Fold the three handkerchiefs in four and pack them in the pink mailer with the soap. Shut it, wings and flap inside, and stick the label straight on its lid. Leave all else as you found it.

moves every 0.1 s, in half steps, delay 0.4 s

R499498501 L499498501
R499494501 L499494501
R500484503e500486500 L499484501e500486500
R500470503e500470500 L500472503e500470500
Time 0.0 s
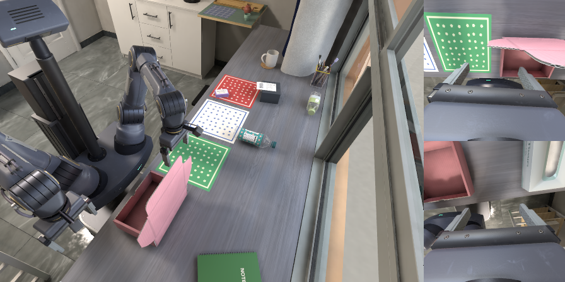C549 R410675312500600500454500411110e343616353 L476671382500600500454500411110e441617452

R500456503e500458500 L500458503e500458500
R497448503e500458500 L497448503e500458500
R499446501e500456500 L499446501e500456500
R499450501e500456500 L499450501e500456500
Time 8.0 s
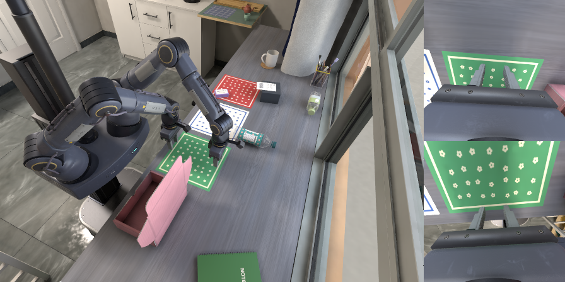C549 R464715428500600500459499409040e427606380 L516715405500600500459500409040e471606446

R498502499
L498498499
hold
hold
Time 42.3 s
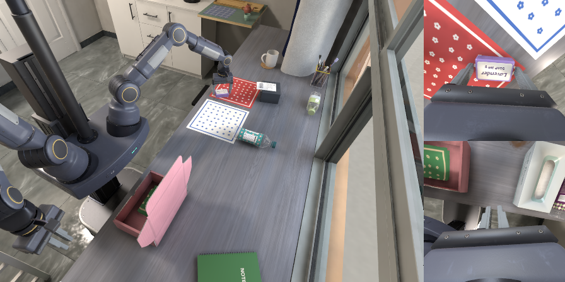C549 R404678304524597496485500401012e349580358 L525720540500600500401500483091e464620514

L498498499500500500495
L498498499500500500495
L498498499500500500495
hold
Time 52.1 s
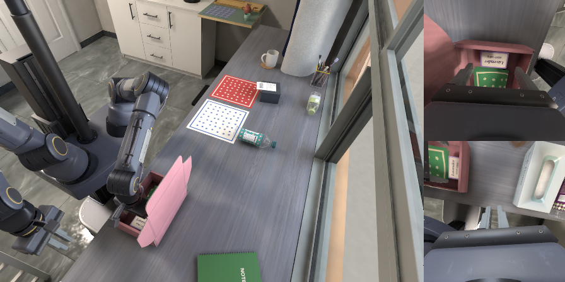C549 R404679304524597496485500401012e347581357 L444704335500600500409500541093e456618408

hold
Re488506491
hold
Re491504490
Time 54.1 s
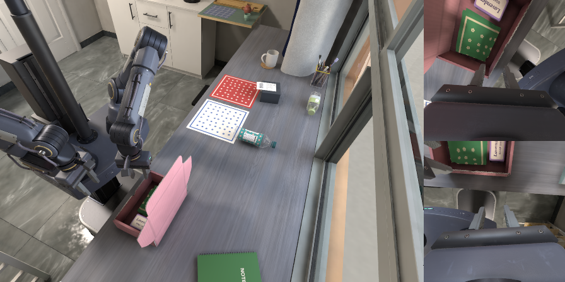C549 R406683354515599495473500404040e330586358 L442691371500600500400500501039e455595438

R552516604503506503500 L570506564500468500500
R548514602503506503500 L567506560502468501500
R548514602503506503500 L567506560500468500500
R549516601503506503500 L569506561501468498500
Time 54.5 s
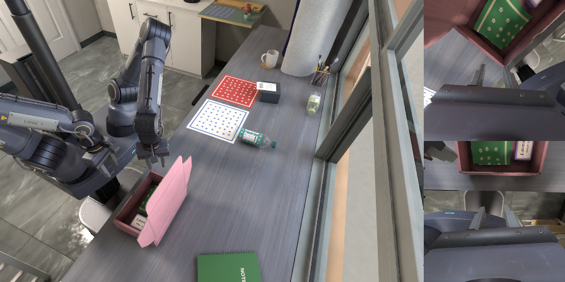C549 R417686374512599496469500405040e353582348 L456693384500600500403500477039e457593451

R547516600503506503500 L568508563501470498500
R547516600503506503500 L569506559500468500500
R548516598503506503500 L568506557500468500500
R550516597503506503500 L573506554501468498500
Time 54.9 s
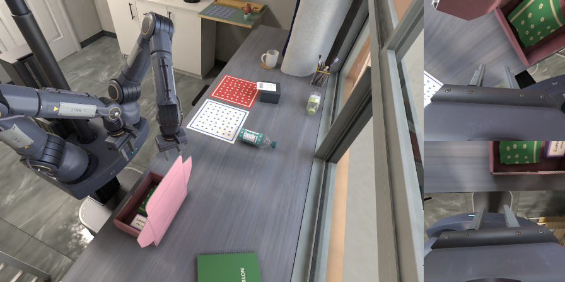C549 R428689395509600496465500406040e383583349 L471694397499600500411499454039e457592460

R554514594503506503500 L576506549501468498500
R562512584503506503500 L580504537500472500500
R572514575503506503500 L583504528500476500500
R583512562501504503500 L585504518503480499500e538530496
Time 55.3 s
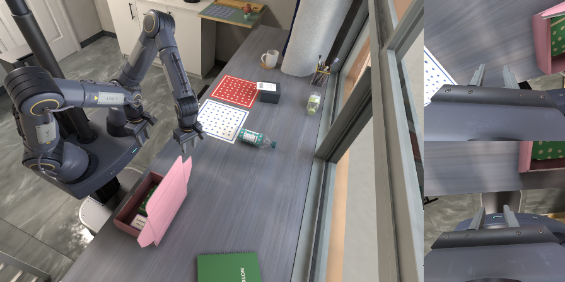C549 R438693416505600498461500408040e403588362 L486696409499600500424499435039e458592467

R589510554501504503500 L586502510503480499500
R598510547501504503500 L590502505500480500500
R596510541502506501500 L588502504500482500500
R566506528502504501500 L561500502501486498500
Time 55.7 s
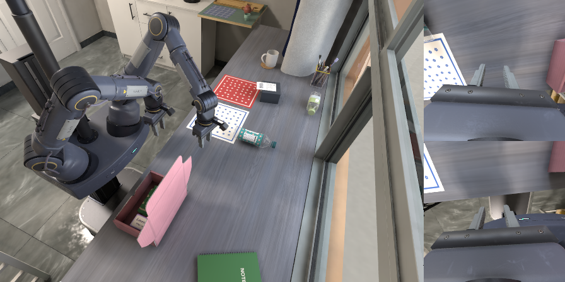C549 R452696435502600499457500410040e418597377 L504697418500600499439499421039e462595468

R530500512 L525498501
hold
R496496499 L496498499
hold
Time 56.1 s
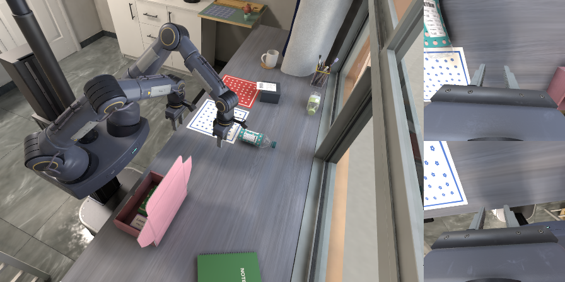C549 R472699445499600499454499411040e429610387 L523698420499600500451500413039e471603465

hold
L496498499
hold
L497498497
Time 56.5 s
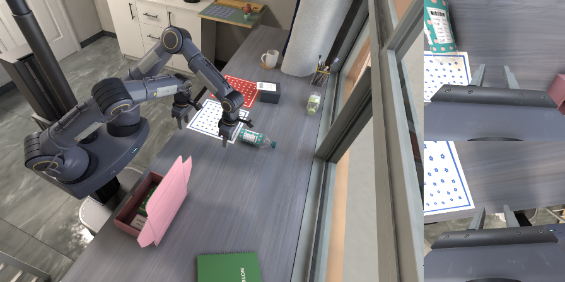C549 R476699447499600499453499412040e430613389 L526698420500600500454500411039e472604465

hold
hold
hold
B500502500
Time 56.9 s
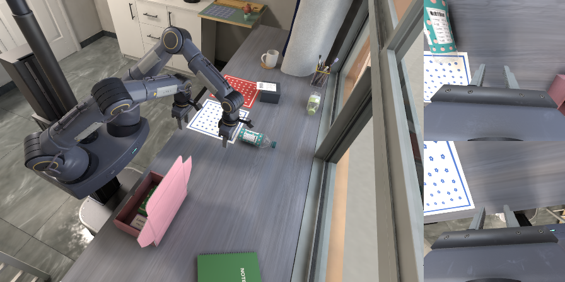C549 R476699447499600500453499412040e430613389 L526699420500600500454500411039e472604464

B500510502
L497498501 B499524505
B499539507
B499551509
B499559511
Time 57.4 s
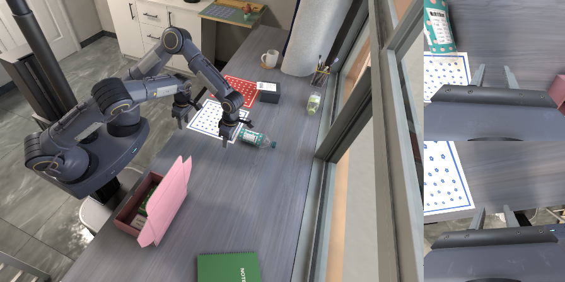C549 R476699447499600500453499412040e430613389 L526699420500600501454500411039e472605464

B498560512
B498559511
R496498498 B498553510
B499543509
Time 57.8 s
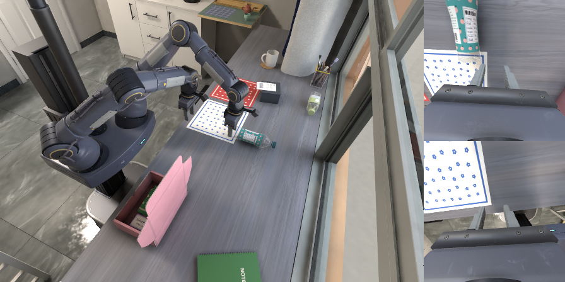C549 R483699465499600500455499411040e438613404 L534699440500600501456500410039e478604480

B499530506
B500515503
hold
hold
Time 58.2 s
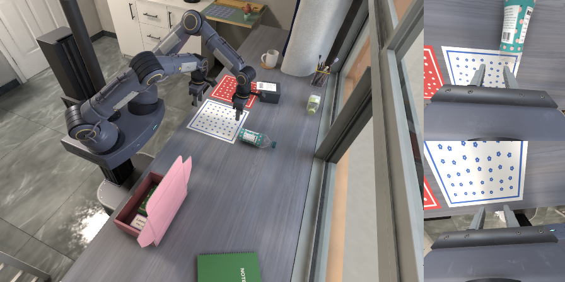C549 R491699488499600499458499409040e449613428 L543699464500600500458500409039e487604505

hold
hold
hold
hold
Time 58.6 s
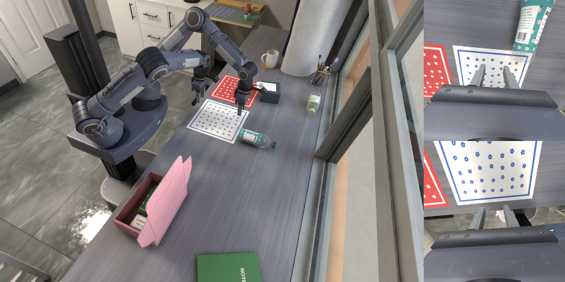C549 R494699496499600500459499409040e452612436 L546699472500600500459500409039e489604514

hold
E497500
E479500
E449500
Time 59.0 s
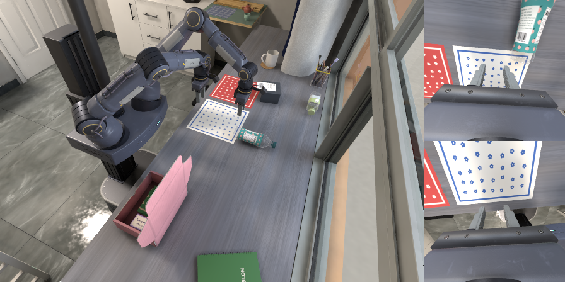C549 R494699496499600499459499409040e453613436 L546699473500600500459500409039e489604514

E414500
E385500
E366500
E362500
E373500
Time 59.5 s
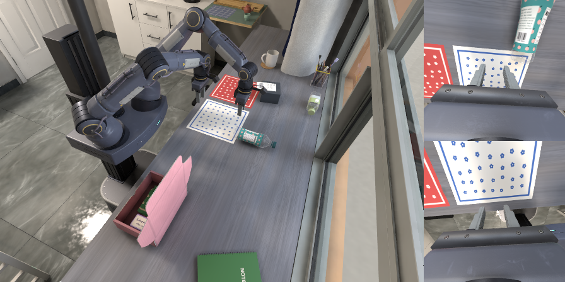C549 R494699496499600499459499409040e453613436 L546699473500600500459500409039e489604514

E399500
E435500
hold
hold
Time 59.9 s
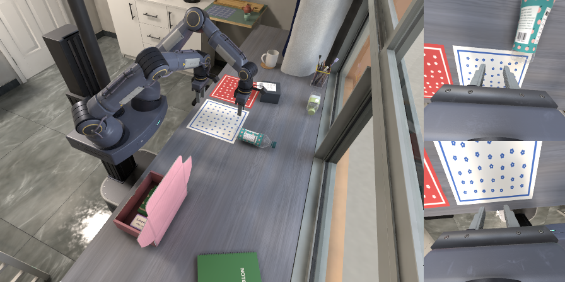C549 R494699496499600499459499409040e453613436 L546699473500600500459500409039e489604514

hold
hold
hold
hold
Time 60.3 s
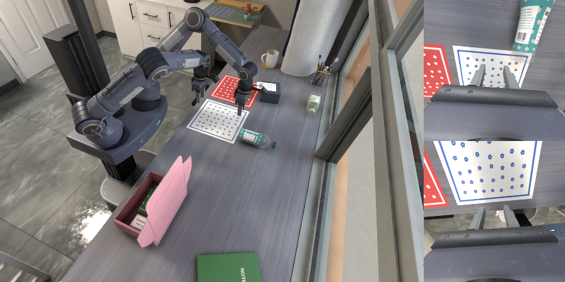C549 R494699496499600499459499409040e453613436 L546699473500600500459500409039e489604514

R498528501 L476514474500498500500
R497558502 L457530449
R496574500 L447536436500496500500
R498570501502500499500 L449536439
R497570502 L459546448
R498562501501500497500 L474556462500498500500
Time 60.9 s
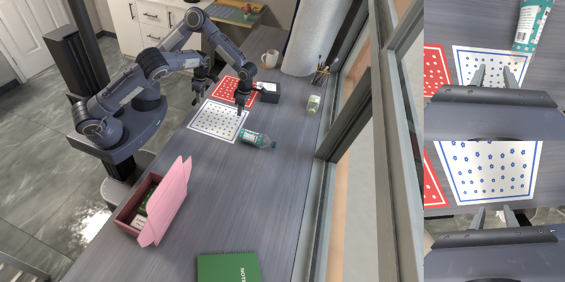C549 R494701496499600499459499409040e453613437 L545700471500600500460500408039e489604513

R498548501 L492558477
R498532501 L505552488
R497514499 L514530492
L519510489
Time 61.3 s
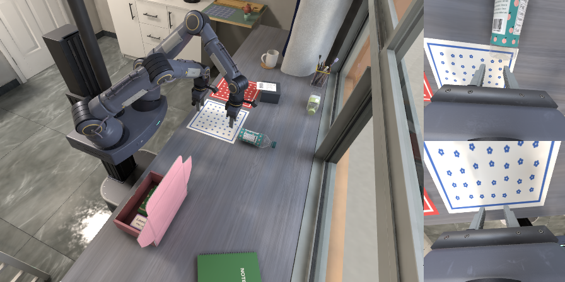C549 R494716497499600500459500409040e456620440 L535708459500600500462500408039e490605505

L522498490
L524496489
L524498489
L522498490
